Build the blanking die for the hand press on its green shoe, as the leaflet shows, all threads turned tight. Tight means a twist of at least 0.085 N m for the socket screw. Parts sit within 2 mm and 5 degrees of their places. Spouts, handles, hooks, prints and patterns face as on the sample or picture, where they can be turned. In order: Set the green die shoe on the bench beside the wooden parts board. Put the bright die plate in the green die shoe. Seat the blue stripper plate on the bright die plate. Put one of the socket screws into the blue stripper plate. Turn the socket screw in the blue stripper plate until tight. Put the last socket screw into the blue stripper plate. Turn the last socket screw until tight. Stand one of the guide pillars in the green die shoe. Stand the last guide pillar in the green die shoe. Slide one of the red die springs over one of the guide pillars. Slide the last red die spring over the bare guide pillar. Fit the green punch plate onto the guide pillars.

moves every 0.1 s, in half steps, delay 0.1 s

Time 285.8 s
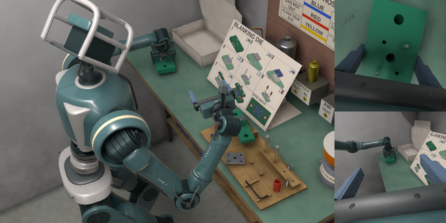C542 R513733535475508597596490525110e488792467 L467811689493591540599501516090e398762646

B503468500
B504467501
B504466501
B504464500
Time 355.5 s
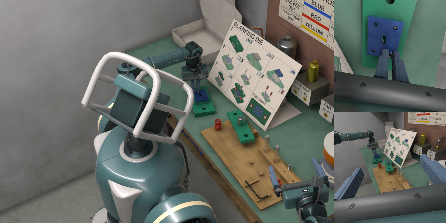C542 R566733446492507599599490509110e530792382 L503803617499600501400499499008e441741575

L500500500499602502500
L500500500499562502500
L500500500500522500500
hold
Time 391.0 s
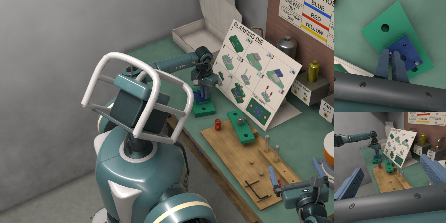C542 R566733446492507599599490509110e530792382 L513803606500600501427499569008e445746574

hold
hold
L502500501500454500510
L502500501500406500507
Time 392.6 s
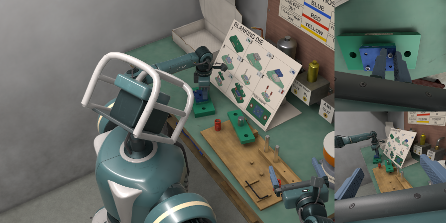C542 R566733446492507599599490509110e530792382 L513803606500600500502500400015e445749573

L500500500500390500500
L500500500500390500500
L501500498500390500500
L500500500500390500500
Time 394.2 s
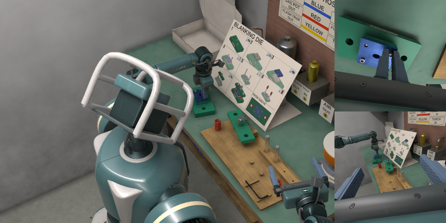C542 R566733446492507599599490509110e530792382 L513803606500600501517501401008e445749573

L500502500499610502500
L500502500500610500500
L500502500500610500500
L501502498500610500500
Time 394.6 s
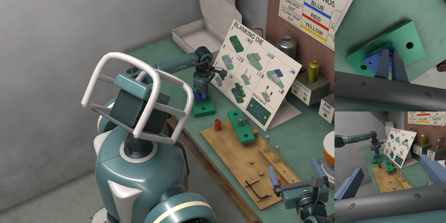C542 R566733446492507599599490509110e530792382 L513803606500600501438500421008e445748573

L501502498499610502500
L501502498499610502500
L500502500500610500500
L500502500500608500500
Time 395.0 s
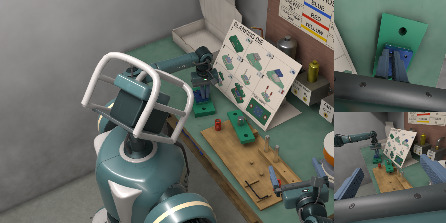C542 R566733446492507599599490509110e530792382 L513803606499600501400499494008e445747574

L501502498499610502500
L501502498499602502500
L501502498500564500500
hold
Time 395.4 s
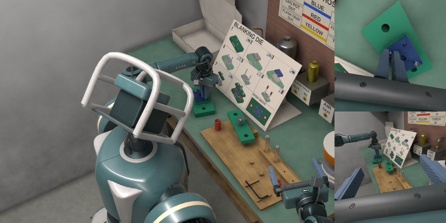C542 R566733446492507599599490509110e530792382 L513803606499600501427499568008e445746574

hold
hold
L500500500500500500500
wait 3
L500500500498454499510
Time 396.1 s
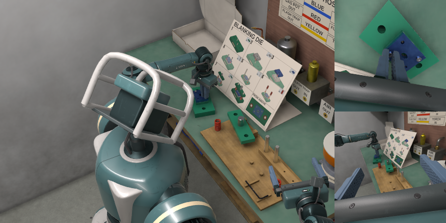C542 R566733446492507599599490509110e530792382 L513803606500600501434499575008e445746574

L501502498498406499508
L501502498500390500500
L502500501500392500500
L499500502500390500500
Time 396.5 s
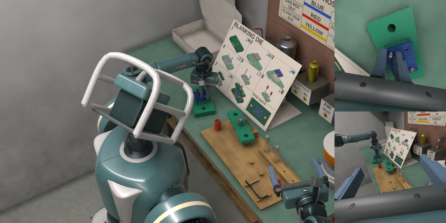C542 R566733446492507599599490509110e530792382 L513803606500600501404499529016e445746574

L499500502500390500500
L500500500500390500500
L500500500500390500500
L500500500500390500500
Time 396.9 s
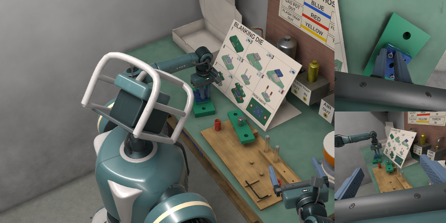C542 R566733446492507599599490509110e530792382 L513803606499600501415500448016e445747573

L500500500501390498500
L500500500500392500500
L500500500500390500500
L500500500500390500500
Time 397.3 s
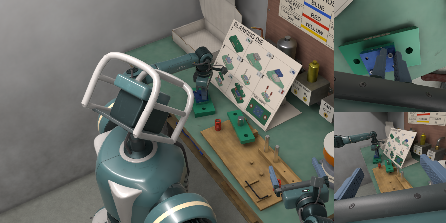C542 R566733446492507599599490509110e530792382 L513803606499600500481500402016e445748573

L500500500500388500500
L500500500500390500500
L500500500502392501500
L500500500502390501500
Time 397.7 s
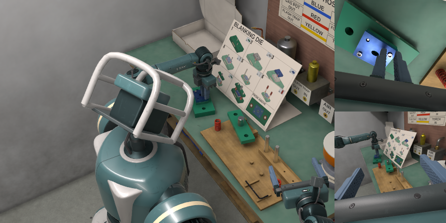C542 R566733446492507599599490509110e530792382 L513803606500600500560500420016e446749573

L500500500501390498500
L500500500501390498500
L500500500500404500484
L500500500500478500500
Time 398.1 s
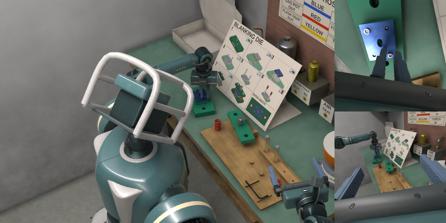C542 R566733446492507599599490509110e530792382 L513803606500600501600500491016e445750572

L500500500500558500500
L500500500500594500500
L500500500499600502500
L500500500499602502500
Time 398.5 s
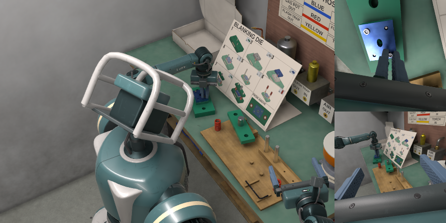C542 R566733446492507599599490509110e530792382 L513803606500600501595501470008e445750573

L500500500500600500500
L502500501500600500500
L502502501500600500500
L502502501500600500500
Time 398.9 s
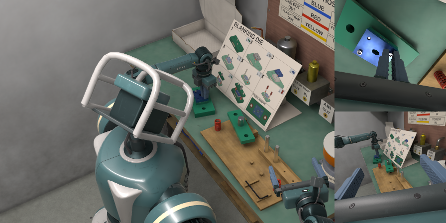C542 R566733446492507599599490509110e530792382 L513803606499600501548501412008e445749573

L502502501500600500500
L502502501500600500500
L502502501500598500500
L502502501500600500500
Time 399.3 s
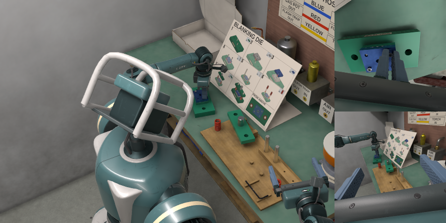C542 R566733446492507599599490509110e530792382 L513803606499600501474501403008e445748573

L503502499500600500500
L503502499500600500500
L501502498500600500500
L501502498500600500500
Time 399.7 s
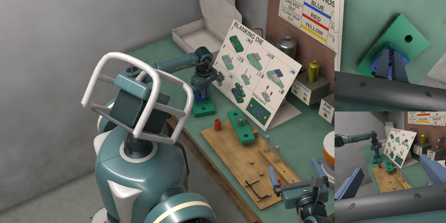C542 R566733446492507599599490509110e530792382 L513803606499600501415500448008e445747574

L501502498499600502500
L501502498499600502500
L501502498499600502500
L501502498497600501500
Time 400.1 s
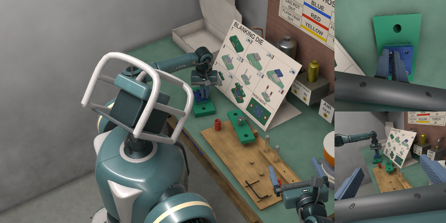C542 R566733446492507599599490509110e530792382 L513803606499600501402499521008e445746574

L501502498497592501500
L501502498500558500500
L500502500500520500500
hold
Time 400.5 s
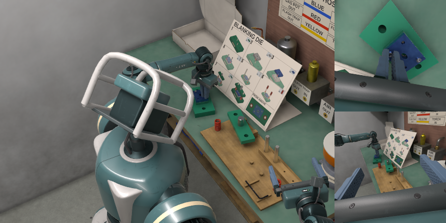C542 R566733446492507599599490509110e530792382 L513803606499600501433499574008e445745574

hold
L500502500500454500510
L500502500500408500508
L501502498500392500500
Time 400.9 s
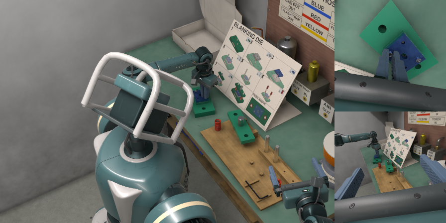C542 R566733446492507599599490509110e530792382 L513803606499600501425499566009e445745574

L500500500501388498500
L500498500501388498500
L499498502500390500500
L500500500500390500500
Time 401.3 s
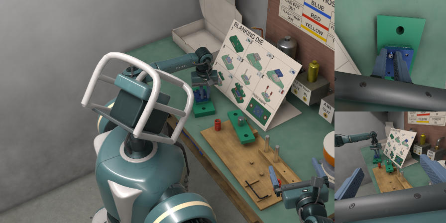C542 R566733446492507599599490509110e530792382 L513803606500600501401500488016e445746574

L500502500500390500500
L500500500500390500500
L500500500501392498500
L500500500501392498500
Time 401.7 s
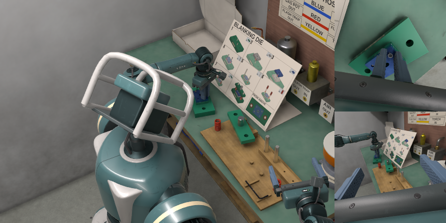C542 R566733446492507599599490509110e530792382 L513803606499600501443500418016e446747573

L500500500500390500500
L500500500500390500500
L500500500500390500500
L500498500500390500500
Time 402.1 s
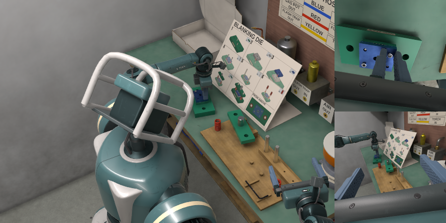C542 R566733446492507599599490509110e530792382 L513803606499600501522501402016e445748573

L500500500500390500500e502512496
L500502500500390500500
L500500500500390500500
L500500500500390500500
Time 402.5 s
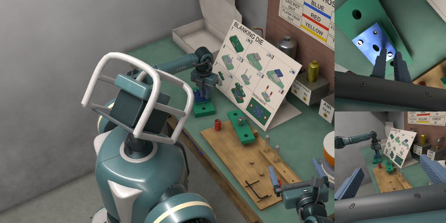C542 R566733446492507599599490509110e530792382 L513803606499600500587501451016e446750573

L500500500500406500484
L500500500500484500500
L500500500500566500500
L500500500500602500500
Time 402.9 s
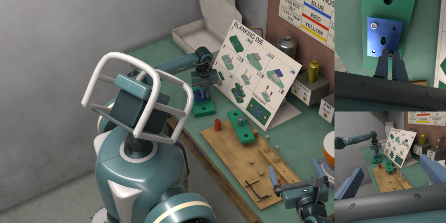C542 R566733446492507599599490509110e530792382 L513803606499600500600501502009e446751572

L500500500500610500500
L500500500500610500500
L500500500500608500500
L500500500500610500500
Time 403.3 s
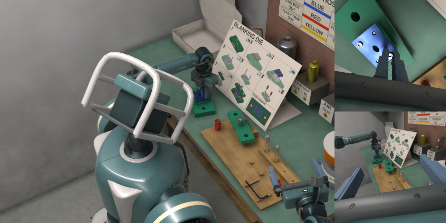C542 R566733446492507599599490509110e530792382 L513803606499600501571501430008e446749573

L500500500500610500500
L500500500500610500500
L500500500500610500500
L500500500500610500500
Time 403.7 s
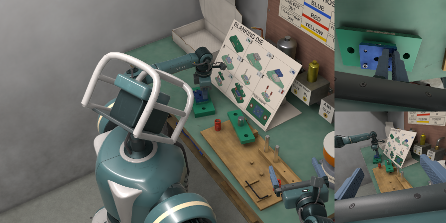C542 R566733446492507599599490509110e530792382 L513803606499600501495501400008e445748573

L500500500500610500500
L500500500500608500500
L500500500500608500500
L500500500499610502500
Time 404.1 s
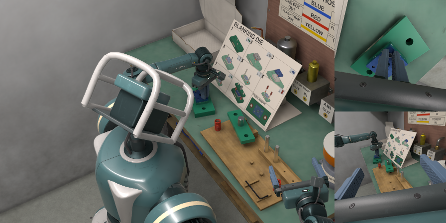C542 R566733446492507599599490509110e530792382 L513803606500600501423500437008e445747573

L500500500499610502500
L500500500500610500500
L500500500500610500500
L500500500500610500500
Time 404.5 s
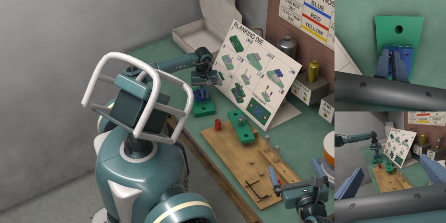C542 R566733446492507599599490509110e530792382 L513803606500600500401500515008e445746574

L500500500500602500500
L500500500500562500500
L500500500500522500500
hold
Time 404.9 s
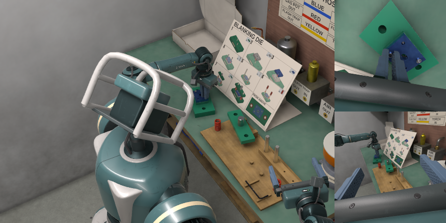C542 R566733446492507599599490509110e530792382 L513803606500600500433499574008e445745574

hold
L500500500500452500510
L500500500500406500507
L500500500500392500500
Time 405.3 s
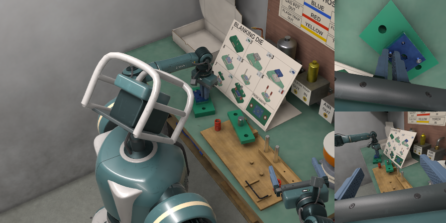C542 R566733446492507599599490509110e530792382 L513803606500600500424499565014e445746574

L500500500500392500500
L500500500500388500500
L500500500500388500500
L500500500500390500500
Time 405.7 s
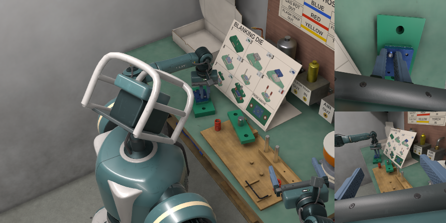C542 R566733446492507599599490509110e530792382 L513803606500600501401500488015e445746574

L500500500500392500500
L500500500500390500500
L500500500500390500500
L501500498500390500500
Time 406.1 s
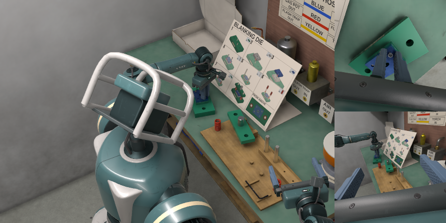C542 R566733446492507599599490509110e530792382 L513803606499600500442500418015e445747573

L501500498500392500500
L500500500502390501500
L499500502502388501500
L500500500501390498500
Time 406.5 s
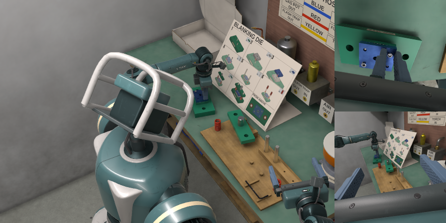C542 R566733446492507599599490509110e530792382 L513803606499600501522501403015e446748573

L500500500501392498500
L500500500500392500500
L500500500500390500500
L500500500500390500500
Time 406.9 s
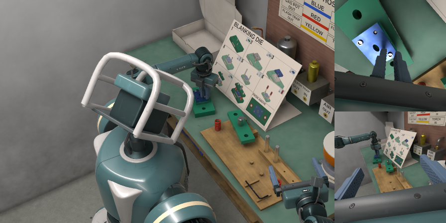C542 R566733446492507599599490509110e530792382 L513803606499600501587501451015e446749573

L500500500500406500485e503510497
L500500500500482500500
L500500500500562500500
L500500500500598500500
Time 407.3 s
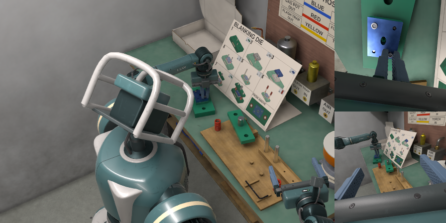C542 R566733446492507599599490509110e530792382 L513803606499600501600501503009e446751572

L500500500500604500500
L500500500500606500500
L500500500500606500500
L500500500500606500500
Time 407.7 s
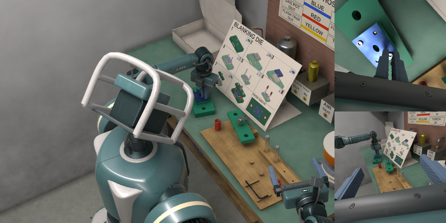C542 R566733446492507599599490509110e530792382 L513803606500600501574501433008e445749573

L500500500500606500500
L500500500500606500500
L500500500500606500500
L500500500499606502500
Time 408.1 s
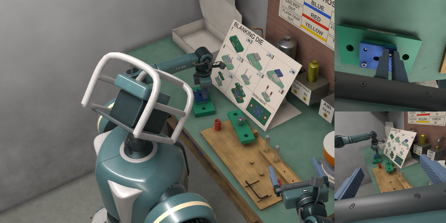C542 R566733446492507599599490509110e530792382 L513803606500600501502501400008e445748573

L500500500499606502500
L500500500500606500500
L500500500500598500500
L500500500500560500500
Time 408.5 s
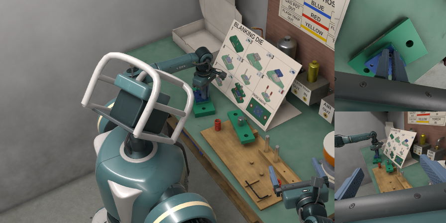C542 R566733446492507599599490509110e530792382 L513803606499600500429500429008e445747573

L500500500500522500500
hold
hold
L500500500500516500500
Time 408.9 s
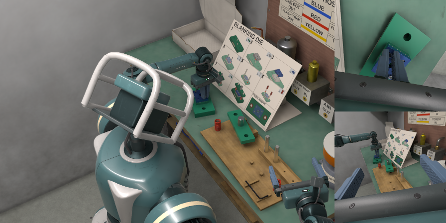C542 R566733446492507599599490509110e530792382 L513803606499600501413500451008e445747573

L500500500500528500500
L500500500500522500500
hold
hold
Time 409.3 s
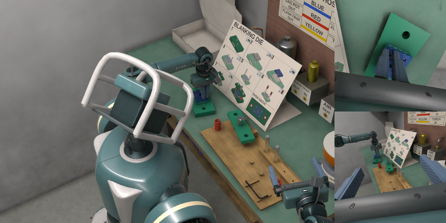C542 R566733446492507599599490509110e530792382 L513803606499600501407500463008e445747574

L500500500500500500526
hold
hold
hold
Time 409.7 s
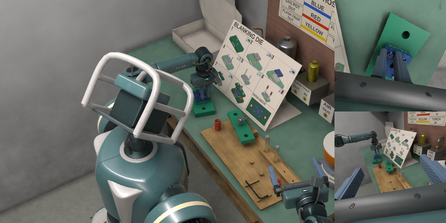C542 R566733446492507599599490509110e530792382 L513803606499600501407500463019e445747574

hold
hold
L500496500
L503476499505500498500
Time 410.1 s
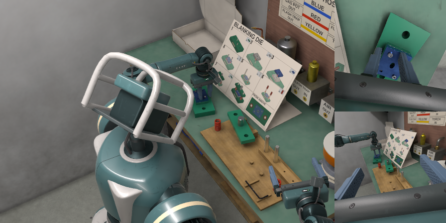C542 R566733446492507599599490509110e530792382 L513803606499600501407500463034e445747574

L507454494509500493500
L517438479515502489500
L534432460520502484500
L548442442520500483500
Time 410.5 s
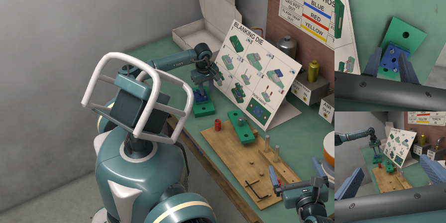C542 R566733446492507599599490509110e530792382 L516792602506599510407509465034e442744574

L557456431519500480500
L562468424517502479500
L565474419513504479500
L565482417508504482500
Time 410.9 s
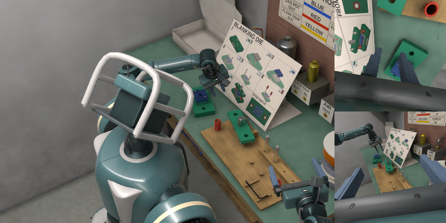C542 R566733446492507599599490509110e530792382 L529783587521595524410528468034e442743574

L566486415503502484500
L562490413496502490500
L561490413491504496500
L559490412488504503500
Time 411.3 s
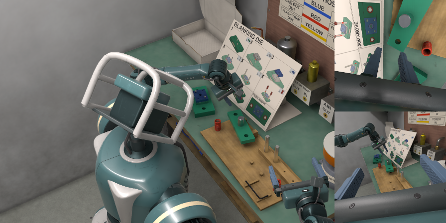C542 R566733446492507599599490509110e530792382 L543780567531592523412537470034e453747573

L559490412485502511500
L557492411482502516500
L555494410483502519500
L552498413484502522500e594480457
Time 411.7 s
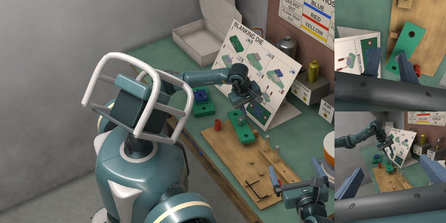C542 R566733446492507599599490509110e530792382 L555778547523597511409525468034e474750566

L546506422486502522500e582462461
L539512438491500520500e567474459
L530518450493500517500e555480462
L521524461495502513500e538484472
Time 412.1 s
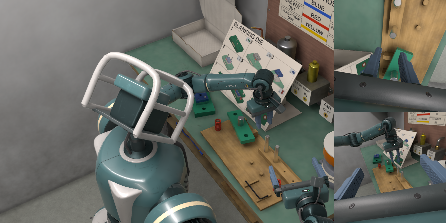C542 R566733446492507599599490509110e530792382 L565780531506600503406507467034e492745556

L514522478496500509500e524494480
L506516490498500506500e514502487
Le503500497
L500500500
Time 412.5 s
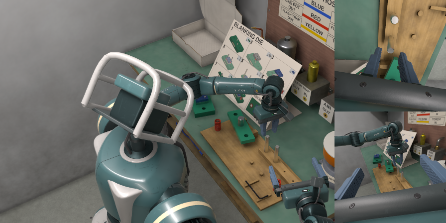C542 R566733446492507599599490509110e530792382 L567784526499600501406500467034e498743551

hold
L500502500
L497516501
L497530503
